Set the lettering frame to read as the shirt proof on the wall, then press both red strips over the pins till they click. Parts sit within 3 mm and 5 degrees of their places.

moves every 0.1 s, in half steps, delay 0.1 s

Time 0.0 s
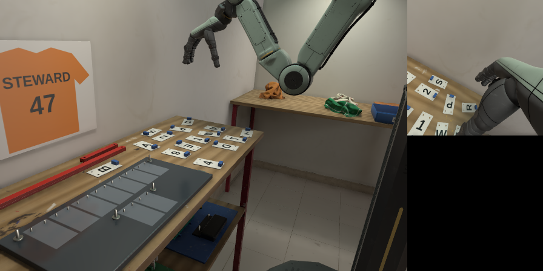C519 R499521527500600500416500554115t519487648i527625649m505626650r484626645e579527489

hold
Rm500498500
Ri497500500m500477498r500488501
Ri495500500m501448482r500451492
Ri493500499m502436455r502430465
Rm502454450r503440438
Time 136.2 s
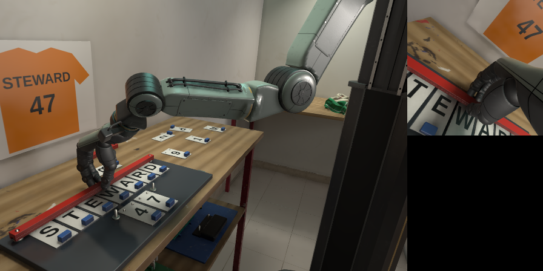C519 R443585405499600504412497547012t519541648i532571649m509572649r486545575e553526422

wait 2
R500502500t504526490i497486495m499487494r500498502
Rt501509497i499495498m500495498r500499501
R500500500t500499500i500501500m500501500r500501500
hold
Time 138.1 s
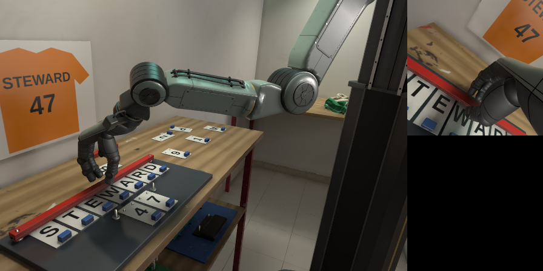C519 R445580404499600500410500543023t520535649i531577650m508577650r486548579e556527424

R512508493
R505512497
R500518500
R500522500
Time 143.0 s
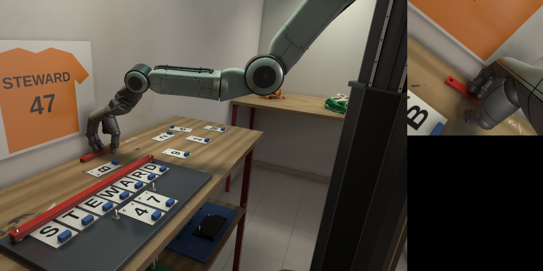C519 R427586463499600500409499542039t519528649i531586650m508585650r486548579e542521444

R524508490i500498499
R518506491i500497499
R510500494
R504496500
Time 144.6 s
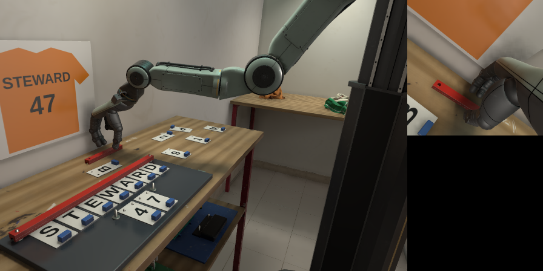C519 R427584468500600500409500542038t519528649i530585650m508585650r486548579e542521446

R499516503t501509499i500495499m500496499r500500499
R499518503t500501500i500498500m500499500r500500501
R500518500t500501500i500498500m500499500r500500501
R502514499t501512497i499493498m500493498r500500498
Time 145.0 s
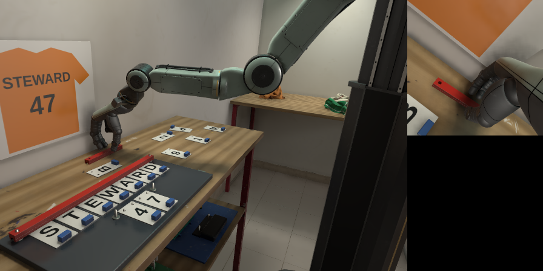C519 R427588468500600500409500542028t520533648i530580650m508581650r486548580e541520446

R500508500t499500500i501500500m500499500r501500500
Ri501502500
Ri501504501r500500501
Rt500497501
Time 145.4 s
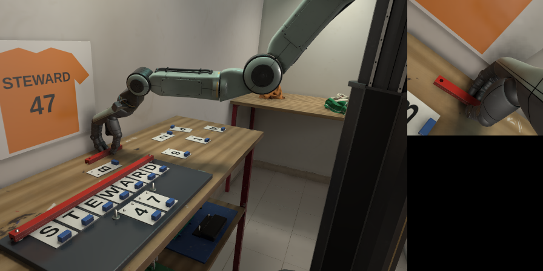C519 R427589468500600500409500542024t520536648i531578650m508579649r487548579e541520446

hold
Rt500502500i500499500m500499500
Rt500506500i500495500m500495500
Rt500506500
Rt500505500i500495500m500495500
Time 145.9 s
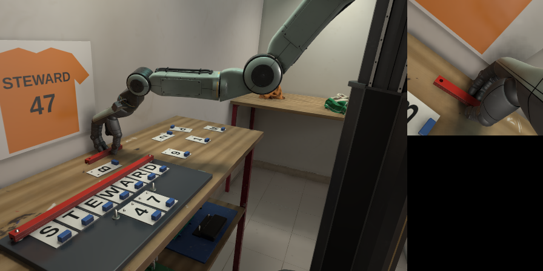C519 R427589468500600500409500542021t519536649i531577650m508577650r487548580e541520446

Rt500505500i500495500m500495500
Rt500505500i500495500m500495500
Rt501506498i499497499m500498499
Rt502520493i498491497m499492496r500501497
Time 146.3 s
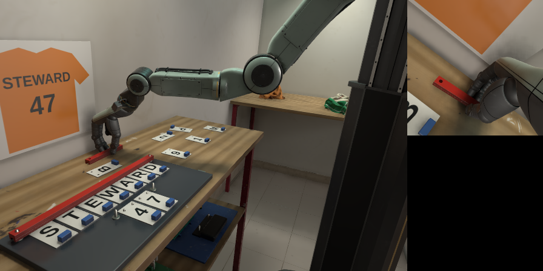C519 R427589468500600500409500542015t519539650i531572651m508573650r487548580e541520446

Rt504533486i497485494m499486493r500500496
Rt504536484i497482493m499483492
Rt504536484i497481492m499482491r500500497
Rr500500497
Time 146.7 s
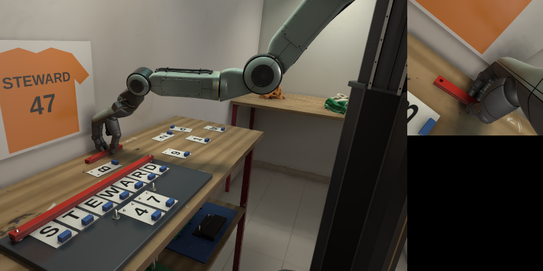C519 R427589468500600500409500542012t519542648i531572650m509573650r487548576e541520446

R500498500r500500497
R500494500t505535484i496482493r500501497
R500488500r500501497
R500480500
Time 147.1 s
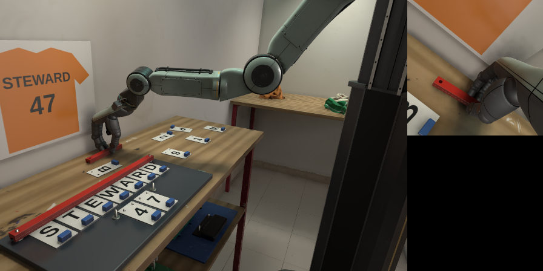C519 R427588468500600500409500542011t519542648i531572650m509573649r487549572e541520446

R501470497r500501497
R507460489
R515456475
R528458450r500502498
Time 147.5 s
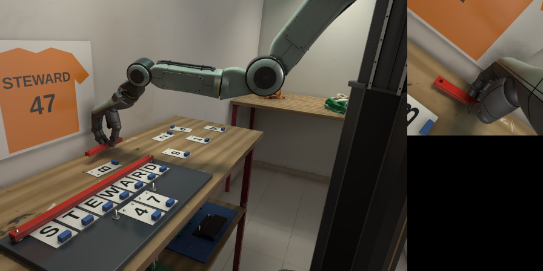C519 R428581466500600500409500542011t519542648i530572650m509573649r486550569e543521446

R542466426
R552480408
R559494397
R563502392
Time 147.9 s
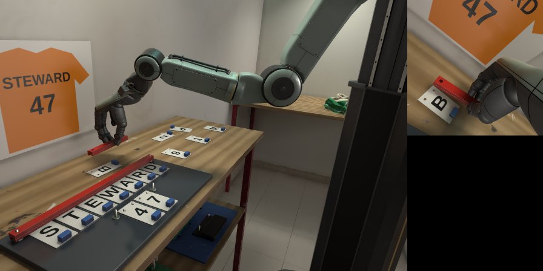C519 R438575450499600500409499542011t519542648i530572650m509573649r486552567e552526440

R563502392499502498500
R562502393
R562502393
R562502390
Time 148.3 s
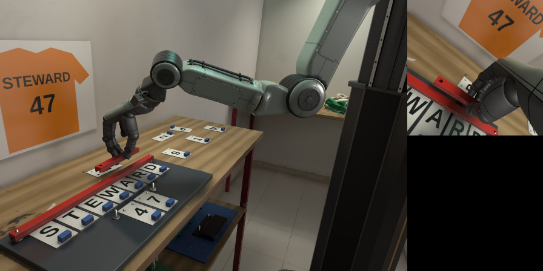C519 R452575426499600500410499543011t519542648i530572650m509573649r486552567e564531433

R562500393499500498500
R556502403
R547502418
R532506441
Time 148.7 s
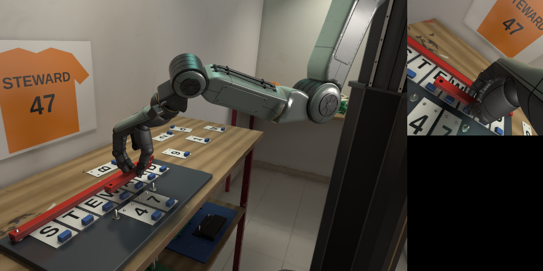C519 R466575402499600501410499543011t519542648i530572650m509573649r486552567e573533428

R519512465499500498500
R509516483
R503516493
R500510500
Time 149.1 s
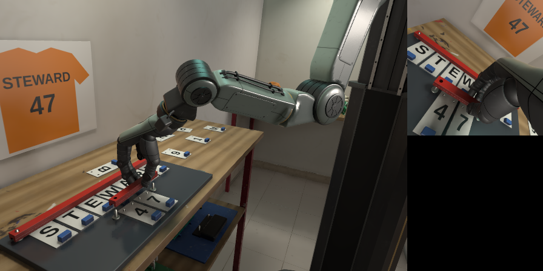C519 R468578397500600500410500543011t519542648i530572650m509573649r486552567e574533427

hold
R500500500
hold
Rm498481491r499498504
hold
Rr500497504
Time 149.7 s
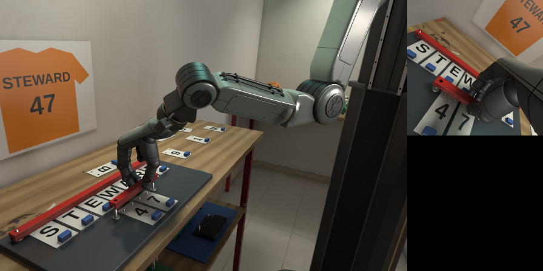C519 R469579397500600500410500543011t519542648i530572650m509573649r486552568e574533427

Ri498482493r501497503
Rr501497503
Rr500497503
Rr500497503
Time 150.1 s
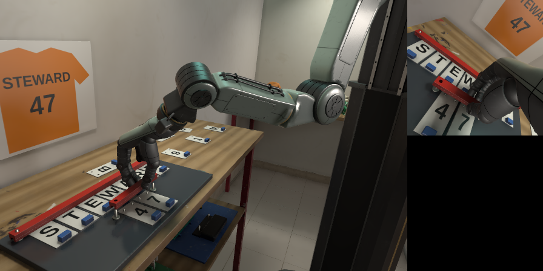C519 R469578397500600500410500543011t519542648i531572650m510573650r487547573e574533427

hold
hold
hold
R502502499502506503500
R503504498505510504500
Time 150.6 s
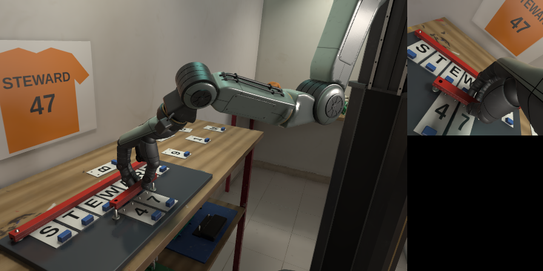C519 R469578397500600500410500543011t519542648i531572650m510573650r487545576e574533427

R503504498
R502504499
R500508500
R500512500
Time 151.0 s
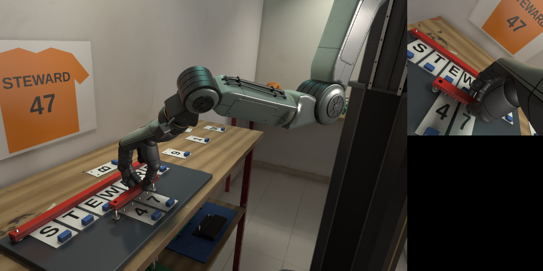C519 R469579397498600502412497547011t519542648i531572650m510573650r487545576e574533426

R500514500
R500514500
R500514500
R500516500
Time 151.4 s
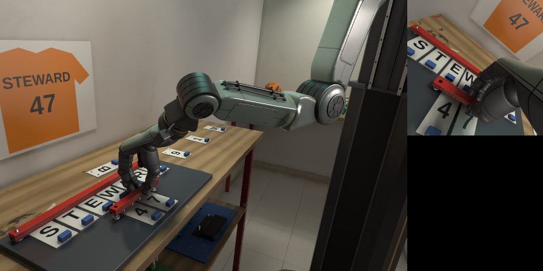C519 R469582397498600502412498547011t519542648i531572650m510573650r487545576e574533426

hold
hold
hold
hold
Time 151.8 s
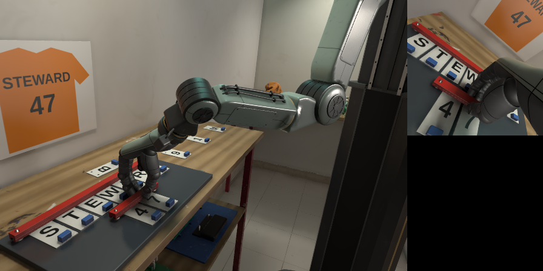C519 R469584397498600502412497547011t519542648i531572650m510573650r487545576e574533426

Rt503527489i497486495m498485493r500498502
Rt501509497i499495498m499495498r500499501
Rt500499500i500501500m500501500r500501500
hold
Ri500501500r500501499
Rt500500499m500501500
Rt500498500i500503500m500502500
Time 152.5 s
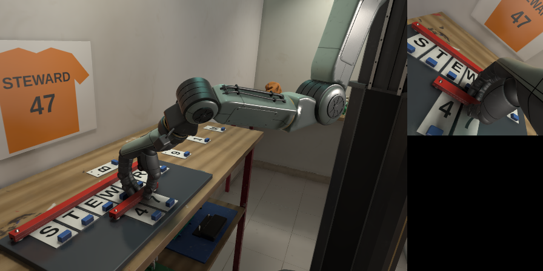C519 R469584397498600502412498547016t519539648i531574650m510575650r487545576e574533426

Rt500497500i500503500m500503500
hold
R500496500t500497500i500501500m500501500r500501502
R500490500t500499500i500499500m499499500r500502502
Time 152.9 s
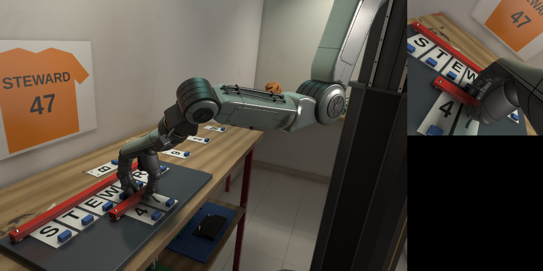C519 R469584397498600502412498547022t519537648i531577650m510578650r487545576e574533426

R500480500r500502502
R502474499r500502502
R504482491497496499500
R506494480496492498500r500501501
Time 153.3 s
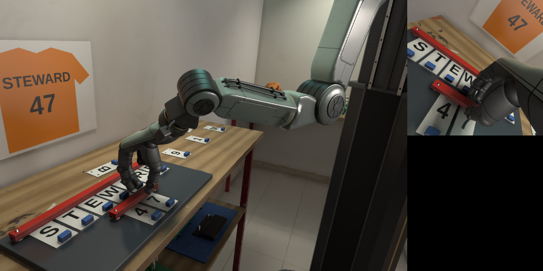C519 R469580397498600502412498547022t519536648i531576650m509577650r487547579e574533426

R511502475498494497500r500501501
R511504475
R507508484
R501512495
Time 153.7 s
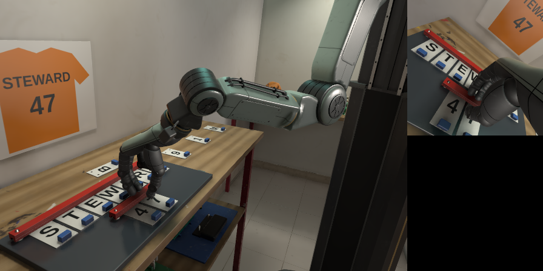C519 R471580392500600500410500543021t519536648i531576650m509577650r487548580e574533426

R500518500
R500522500
R503528501i500502500
R503534501i500503501m500502501
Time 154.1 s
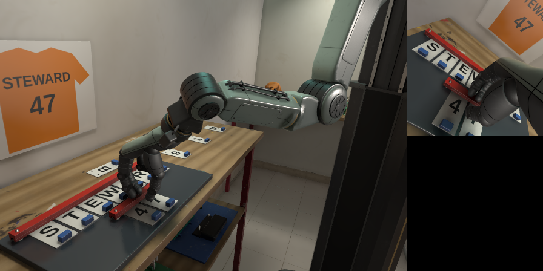C519 R471582392498600500410498544019t519536648i531574649m508575649r487548580e574533425

R503538501i500504501
R504538500i500505502m500504502
Ri501507503
Rm500506503
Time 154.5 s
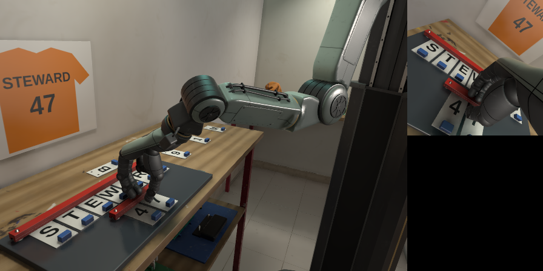C519 R470582392497600500410497544018t519536648i530573648m508574648r487548580e575533426

R507524500i501508503
R507512500i501509503m500507503
R503498501i501509503m500506503
R501484502
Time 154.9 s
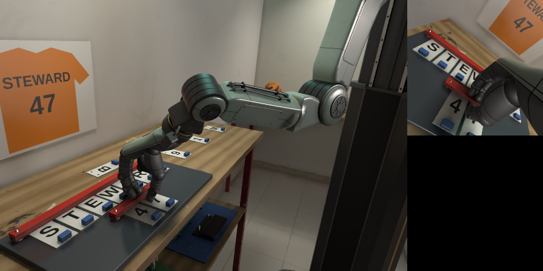C519 R471582391498600500410498543022t519536648i530576650m508577650r487548580e575533426

R499484503
Ri500497499m500497499
Ri500495498m500496498
Ri500495498
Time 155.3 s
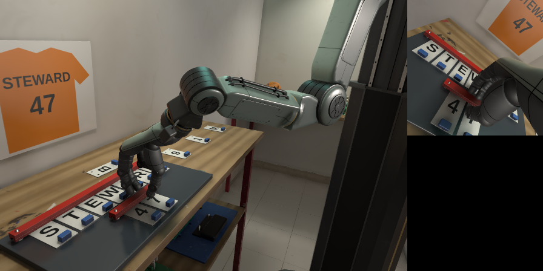C519 R471580392500600500410500543025t519536648i531581651m508579651r487548580e574533425

R500498500t501498500i500499499m500500499
R500486500t501494501i500504500m500505500
R502470499t500491500i500508500m500508500
R509448495t500489500i500510500m500510500
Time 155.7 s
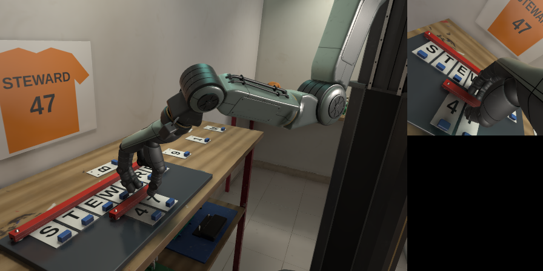C519 R471577392500600500410500544029t520532649i531580650m508580650r487548580e574533425

R520430490t500489500i500511500m500511500
R535424484t500489500i500511500m500511500
R545428478t500489500i500511500m500511500
R551442476t500491500i500509500m500509500
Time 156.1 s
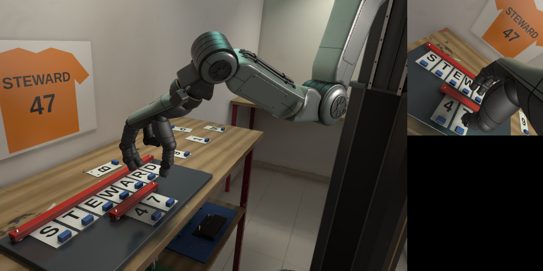C519 R477563389499600500410499544056t519519649i531594650m508594650r487548580e574533424

R549456477
R538474482
R525486487
R513496494
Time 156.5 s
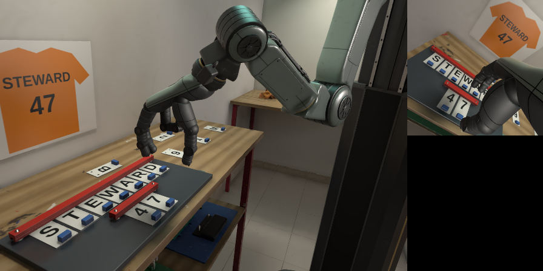C519 R486554385499600500410499544070t519512649i531601650m508601650r487548580e577533423

R503500498
hold
hold
hold
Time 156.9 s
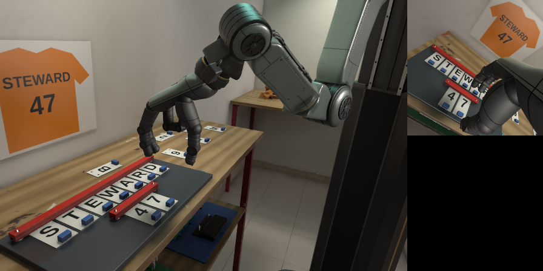C519 R487554384500600500410500544070t519512649i531601650m508601650r487548580e577533423

hold
hold
hold
hold
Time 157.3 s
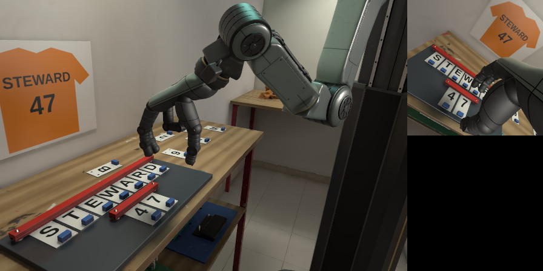C519 R487554384500600500410500544070t519512649i531601650m508601650r487548580e577533423

hold
hold
